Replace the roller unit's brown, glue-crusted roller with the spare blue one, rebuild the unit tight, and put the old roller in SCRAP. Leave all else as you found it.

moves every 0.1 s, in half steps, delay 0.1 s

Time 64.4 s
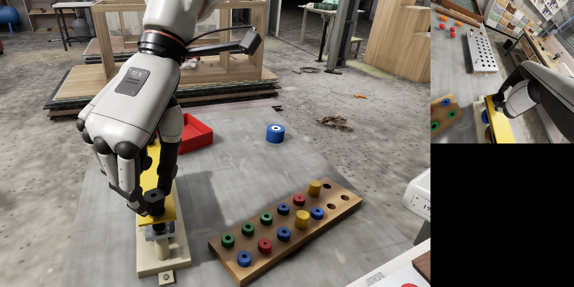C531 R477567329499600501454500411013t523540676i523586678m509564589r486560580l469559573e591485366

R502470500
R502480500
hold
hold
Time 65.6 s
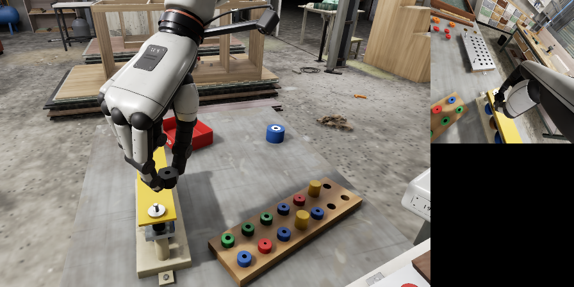C531 R484564340500600500436500423013t523540676i523585678m509564589r486560580l469559573e603476369

R545528560500536500500
R536524546500526500500
R525520532502518500500
R519520523502512500500
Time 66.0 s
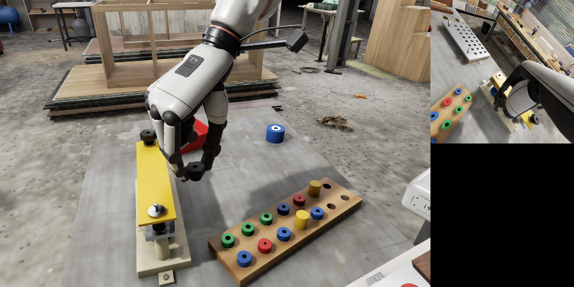C531 R492569350500600499421499439013t523540676i523585678m509564589r486560580l469559573e613471371

R519534525502514500500
R525554532502520500500
R528568537502522500500
R528574537502522500500
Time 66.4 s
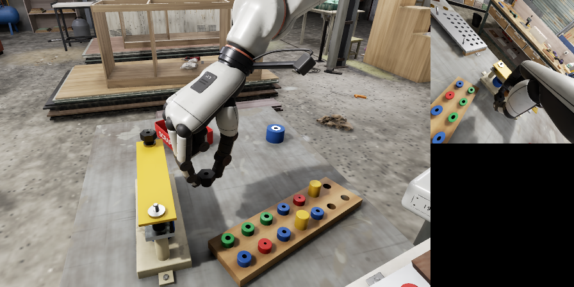C531 R497581357500600500413500451013t523540676i523585678m509564589r486560580l469559573e615470371

R519576525500514500500
R510570510
R505556503
R502536502502500502500
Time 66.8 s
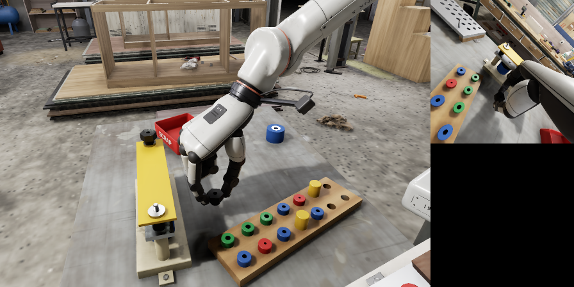C531 R499596361501600499410500456013t523540676i523585678m509564589r486560580l469559573e611472373

R502520500
R502512500
R502504500
R502502500
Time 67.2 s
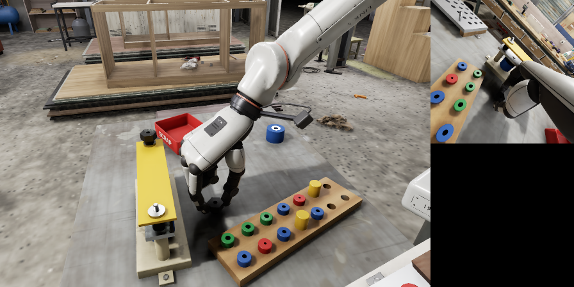C531 R499600361500600500410500456013t523540676i523585678m509564589r486560580l469559573e609473373

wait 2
Rt500509498i501491497r500501499
Rt500503499i500497499r500501500
Rt500499500i500501500r500499500
Rt500499500i500501500r500499500
Rt500498500i500502500
Rt500498500i500502500
Rt500494500i499507500m500499502r500500502l500499502
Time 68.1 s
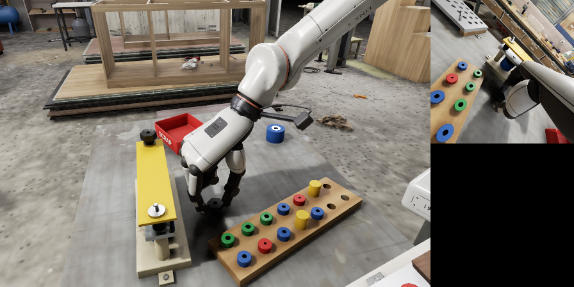C531 R499600361500600500410500456017t522537676i523588678m509564589r486559580l469559573e609473373

Rt500494500i499510500m500501505r500497504l500498505
Rt499496500i499509500m500500507r500498508l500498504
Rt499500500m500496508l501498507
R500494500m499498509r500500504l501499506
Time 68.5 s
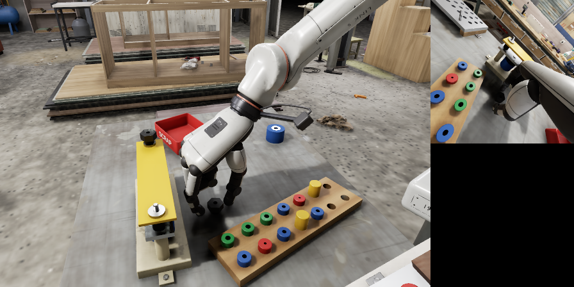C531 R499600361500600500410500456027t521532676i522599678m510563597r486557587l469557578e609473373

R502480500m499499507r500500503l501499506
R502460502m499502505r500500503l500500503
R498434502500504500500m500500503r500500503
R493416505500510500500m500500502r499500503l501500501
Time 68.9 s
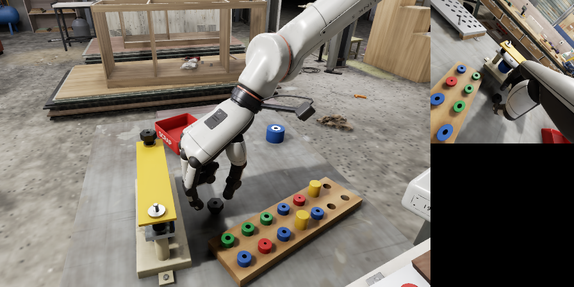C531 R499592361500600500410500457026t521533676i522600678m509562604r486557591l469556584e613471372

R484412511500520500500r499500503
R473414518500532500500
R467424521500540498500r500500501
R464434522500542500500
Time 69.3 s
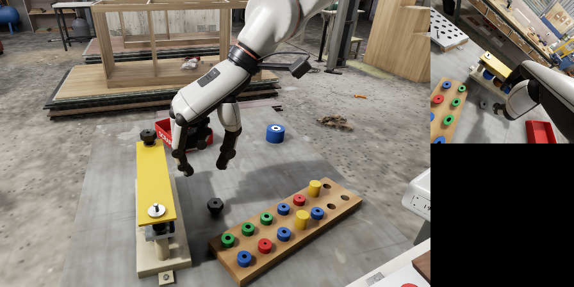C531 R493573364500600499402500479026t521533676i522600678m509561605r486557593l470556585e620468371

R466446521502538500500
R471462518502534500500
R478476513502528500500
R484484509502522502500
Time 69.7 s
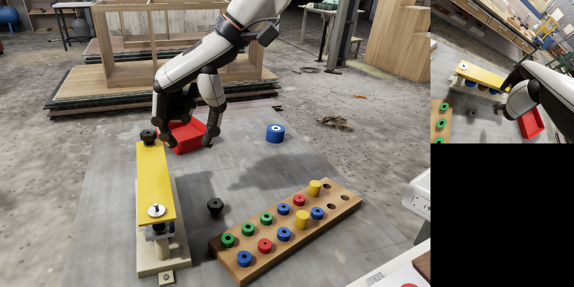C531 R487565368501600499400501505026t521533676i522600678m509561605r486557594l470556585e619469370

R482486512502522502500
R475484515502528500500
R464482522500538500500
R458484525500548500500
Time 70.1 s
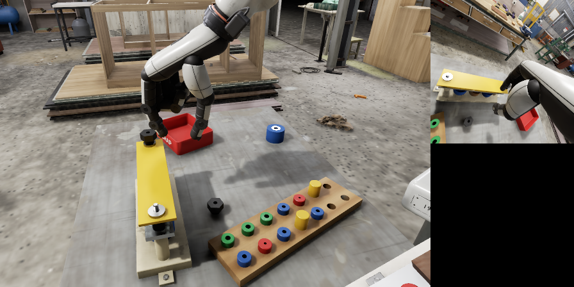C531 R480561372500600499404501527026t521533676i522600678m509561605r486557594l470556585e614470369

R455488527502554500500
R455494529502556500500
R456498527502554502500
R460498524504548501500
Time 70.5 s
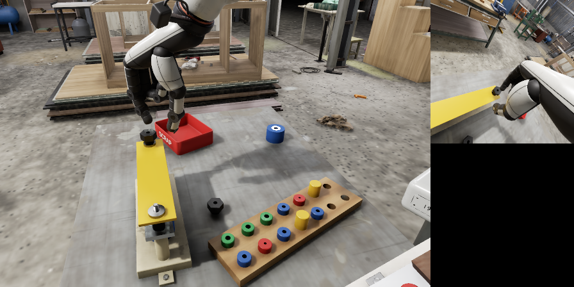C531 R470560379500600499424501565026t521533676i522600678m509561605r486557594l470556585e601477367

R469500518502536500500
R484506509502520500500
R495506505502510500500
hold
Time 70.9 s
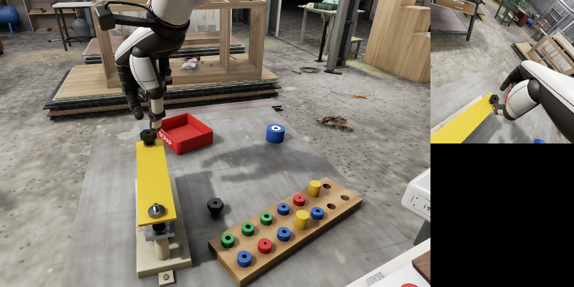C531 R465560381500600500437500578026t521533676i522600678m509561605r486557594l470556585e593483366

hold
hold
hold
R502514500500524500500t500502500i499498500
R502530500500548500500t500503500i500497500
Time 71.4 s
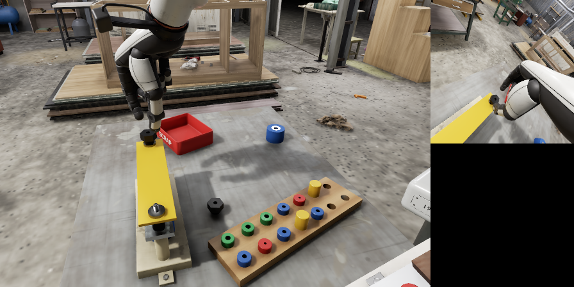C531 R465561382500600500443500582025t521534676i522599678m509561605r486557594l470556585e591484365

R500540498500558500500t501510498i501489498m500501498r500501497l500500498
R500534500500554500500t500503500i500496500m500501501r500500501l500499500
R502520500500532498500t500502500i500496500r500500501
R504506501502512498500t500496501i499499501m500500502l500500501
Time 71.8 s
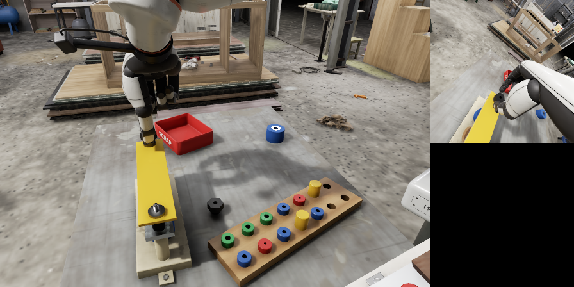C531 R465569381500600499476501597018t522538676i522594678m509562605r486557594l470555584e581494362

Ri500496500
R502500500i500495500
Rt500499500i500495500
Ri500495500
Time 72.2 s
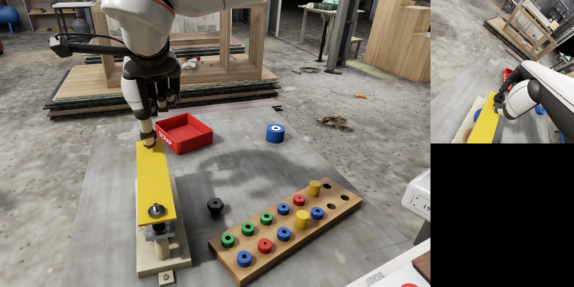C531 R465569381500600500477500597019t522535677i522589678m509562605r486557594l469555585e580495362

Ri500495500
Ri501495500
Rt500505500i500496499
Rt501512498i502489496m500500496r500501497l501500497
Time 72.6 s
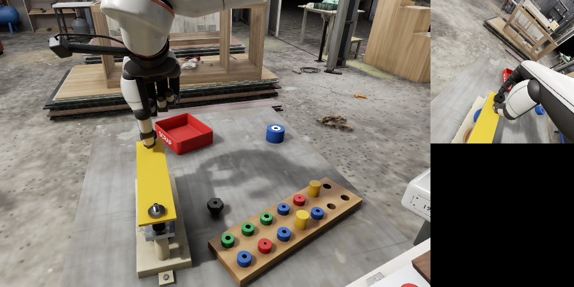C531 R465569382500600500477500597016t522536676i522585679m509562605r486557594l469555585e580495362

Rt501520495i503481493m500499495r500500496l501501496
R504496497500494500500t502524493i504477491m500500495r500500496
R502496498500468500500m500500495r500500496l501501496
R502496500498440500500t501523494i504475491m500500495r500500496
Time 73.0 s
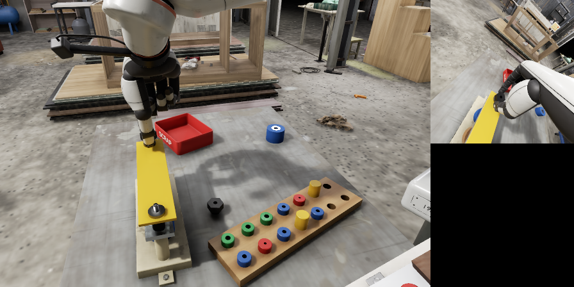C531 R465569381501600500467500594012t522540676i522584678m509562600r486557589l470556580e583492362

R502496500498424502500t502523494m500500496r500501496l501501497
R502496500498418502500m500500496r500501496l500501497
R504496499498418502500i504476491m500500496r500501496l500501497
R504496499498430502500
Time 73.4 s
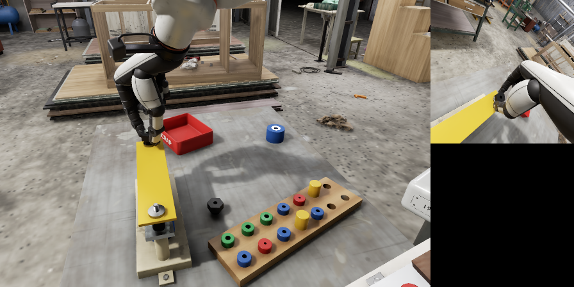C531 R464569381501600501419501558012t522540676i522584678m509562594r486558584l470558576e595481368

R504496501498444502500m500500496r499501496l500501497
R504498501498450502500
R504498501498452502500t500523493m500501497r499501497l500501498
R505498503498452500500m500502498r500502498
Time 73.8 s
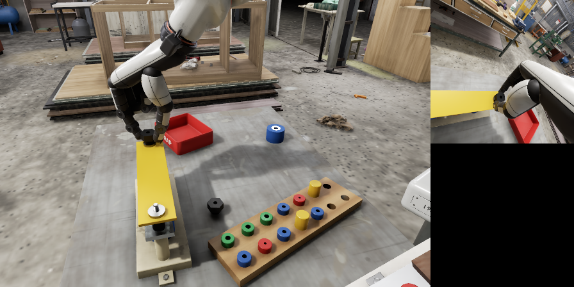C531 R464569381500600501402500521012t522540676i522584678m509563591r486559580l469559573e598479372

R505498503498454500500
R505498503498454500500
R505498503498452500500
R503496505496462501500t500513497i502486496
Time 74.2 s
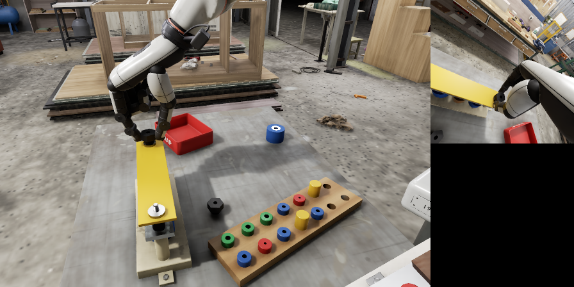C531 R464569380500600501401500486013t523540676i522584678m509564589r486560579l469559573e597480376

R503496505496480501500t500501500i500499500
Rt500499500i500501500
Rt499499500i500501500
R503498504500500498500t499498499i500501499
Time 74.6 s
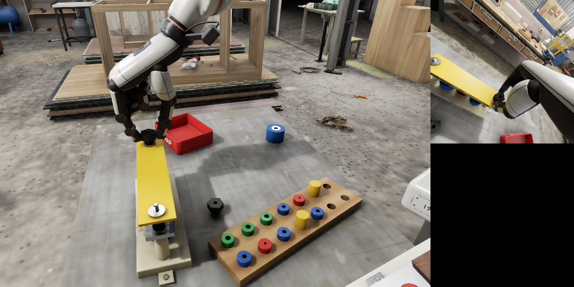C531 R464569381499600500403499477016t523538677i522587679m509564589r486560579l469559573e596481378

Rt499497499i499502499
Rt499493500i499511499m500500503r500498503l500499502
Ri499515500m500498509r500497509l500499505
Rt499497501i500510500m500499506r500499507l500498504
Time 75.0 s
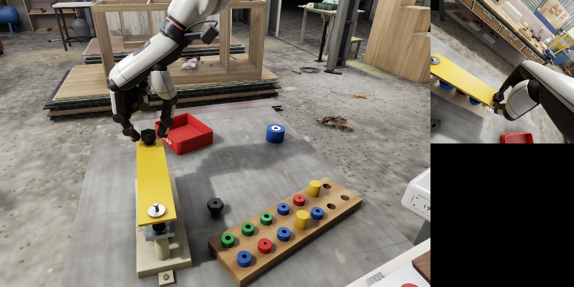C531 R464569381500600500403500477026t522532676i521596678m509564593r486558583l469558575e595481378

Rt499501500i500503500m499498509r500499504l501498507
Rm499501505r500500503l501498506
Rt500502500m499502505l500500504
Ri500499500m500500503r500500503l501500502
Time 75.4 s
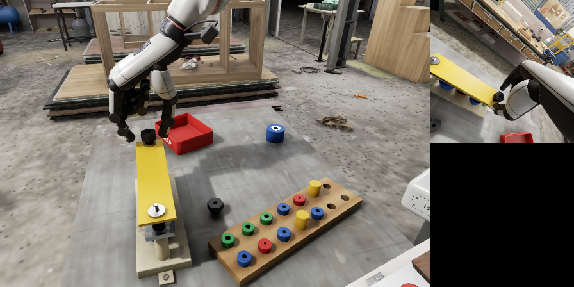C531 R464569381500600500403500477027t521533676i521600678m509563601r486558589l469556582e595481378

Rm500500503r500500503l501500502
Rr500500503
R515498491500502500500m500500502r500500503l500499502
R542496475500508500500m500499502
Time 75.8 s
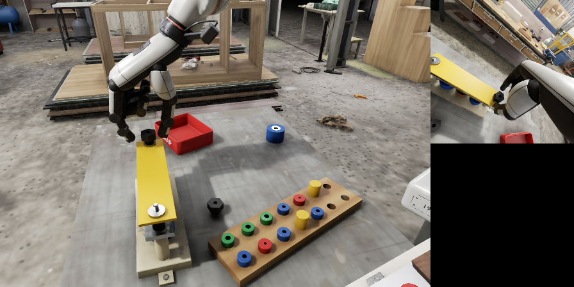C531 R465569380501600500403501477026t521534676i522600678m509563604r486557592l470556584e596481377

R560492472500512502500
R562492485500512502500
R553498510500512500500i500496500
R539500531500512498500
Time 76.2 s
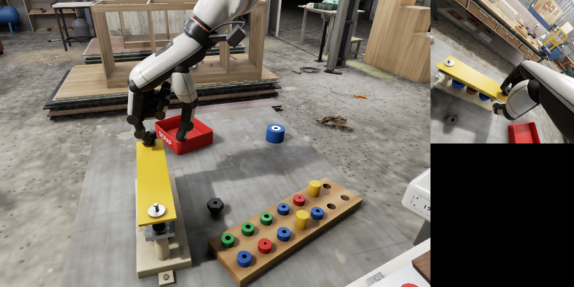C531 R477568377499600500401499486026t521534676i522601678m509562605r486557593l469555585e608473374

R517498545502512498500i499496499
R491498547502512498500i498500500
R470500535500512498500
R454502515500514498500i498505501
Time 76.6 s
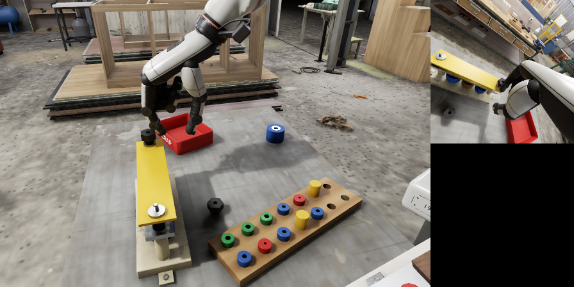C531 R477568386500600499400500495022t521534677i522593677m509562605r486557593l469555585e608474376

R449502492502514500500i499507501
R456500466502512500500i499508501
R478498451500512500500
R503498446500512502500i500502500
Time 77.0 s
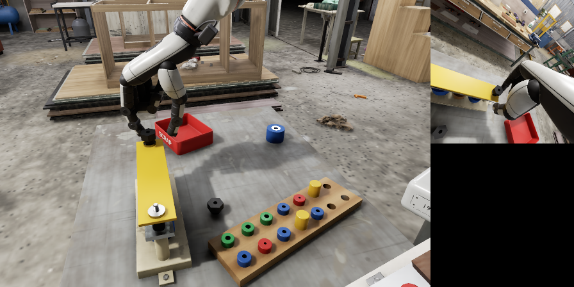C531 R468568381501600499400501506027t522534677i520603678m509562605r486557593l469555585e601477374

R528496456500510502500i501499500
R545496471500510500500i501496499
R550498494500512500500i501493499
R547498519502512500500i500492499
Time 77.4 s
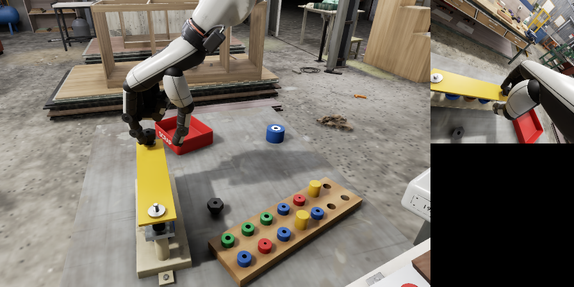C531 R476568374500600499401500514027t521534677i522603678m509562605r486557593l469555585e609473371

R530498537502512500500i499494499
R505498548500514498500i498498500
R480500545500514498500i498501500
R459502529500514498500i498504501
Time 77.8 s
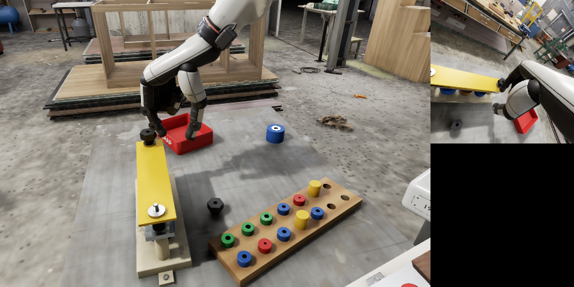C531 R478567382499600500403499523022t522534677i522593677m509561605r486557593l469555585e610472372

R448502506502514498500i499506501
R449500482502512500500i499507501
R463498460500512500500i500505501
R489498447500512500500i500502500
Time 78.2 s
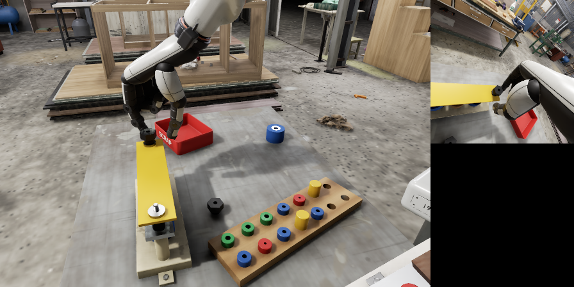C531 R468568380501600499406501533027t522534677i520602678m509562605r486557593l469555585e601477371

R514498448502510502500
R535496460502510502500i501496500
R547496480500512500500i501494499
R550498506500514500500i501491499
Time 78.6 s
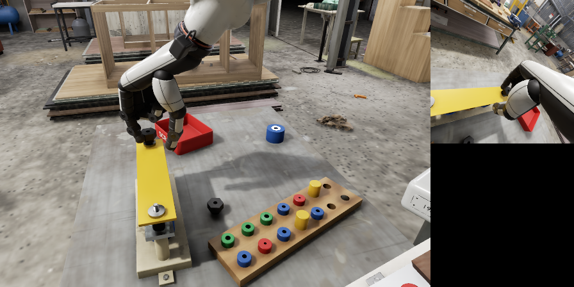C531 R474567371499600500409499541027t522534677i522603679m509562605r486557593l469555585e606474367

R540500529500514498500i499493499
R517500545500512498500
R491500547500512498500
R467502539500514498500i499504501
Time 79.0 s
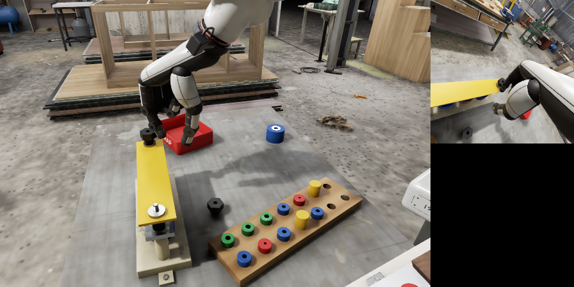C531 R478567379499600500413500549022t521534677i522592677m509562605r486557593l469555585e609473368

R453500522502514498500i499507501
R446500497502512498500i499510502
R453500471500512500500i499508501
R474500452500512502500i500503500
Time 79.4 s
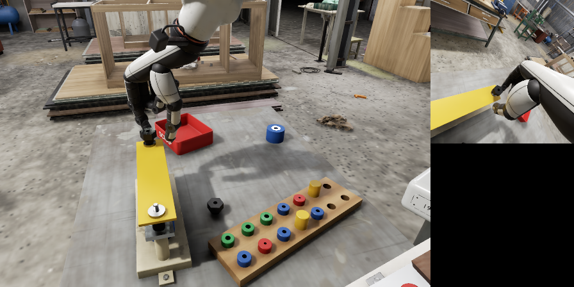C531 R468567379501600499418501558027t522534677i520602679m509562605r486557593l469555585e599478368

R498498447502512502500
R523496453502512500500i501496499
R540496467500512500500i501494499
R549498492500512500500i501491499
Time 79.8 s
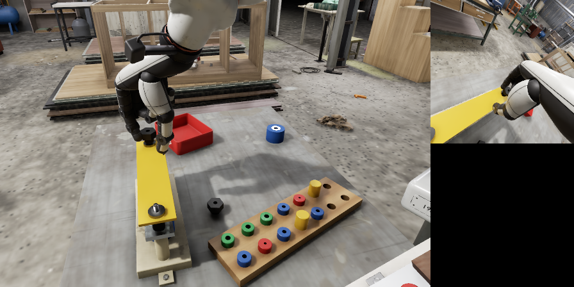C531 R471567369500600500424500565028t522534677i522604678m509562605r486557593l469555585e600478363

R546500517500512498500i499493499
R528500539500514498500i499497500
R504500550500514498500i498500500
R481500547500514498500i498503501
